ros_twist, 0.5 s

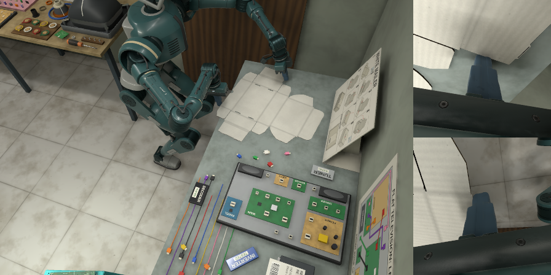R 344 -103 723, 18 0 -98, -98 1 -18, 0. L 617 140 735, 32 0 -95, 2 100 0, 0. Base. Camera 705 -1056 1876, -25 52 -81, 94 33 -7

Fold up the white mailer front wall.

right_twist: {linear: {x: 0.013, y: -0.069, z: -0.001}, angular: {x: 0.00, y: 0.00, z: 0.00}}
right_gripper: {position: 0.000}
left_twist: {linear: {x: -0.076, y: 0.010, z: 0.001}, angular: {x: 0.00, y: 0.14, z: 0.00}}
left_gripper: {position: 0.000}
cmd_vel: {linear: {x: 0.000, y: 0.000}, angular: {z: 0.000}}
